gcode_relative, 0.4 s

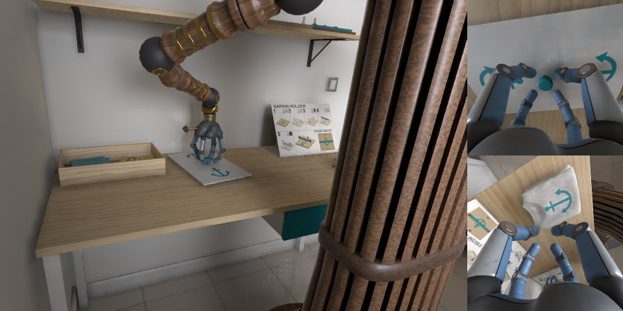R 465 -489 258, 0 14 -99, -35 93 13, 41, tips 0 -30 179, 30 0 179, 0 30 179, -29 0 179. L 682 218 43, 0 0 -100, 67 74 0, 56, tips 0 38 179, 38 0 179, 0 -38 179, -38 0 179. Base. Camera -528 668 498, 85 -41 -32, -41 -91 7

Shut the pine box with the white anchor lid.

T1 G91 G1 X0.0 Y0.0 Z0.0 A0.0 B0.0 C0.0 S40.9
T2 G91 G1 X0.0 Y0.1 Z0.4 A-0.4 B0.1 C0.5 S45.8
T2 M100 (thumb) 0.0 -5.5 0.0
T2 M100 (index) -4.4 0.0 0.0
T2 M100 (middle) 0.0 4.9 0.0
T2 M100 (ring) 4.4 0.0 0.0
